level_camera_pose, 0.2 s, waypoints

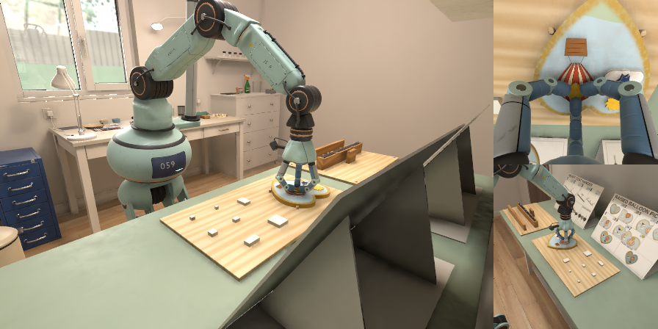R 146 304 685, 0 100 1, 96 0 29, 15, tips 0 -16 132, 13 7 132, -13 8 132. Base. Camera 335, 0 32 95, 100 -1 0
R537576421500600501596500529015t500500500i500500500m500500500 B500500500

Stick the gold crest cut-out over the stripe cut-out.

R537576421500600501596500529025t500494500i506503500m494503500
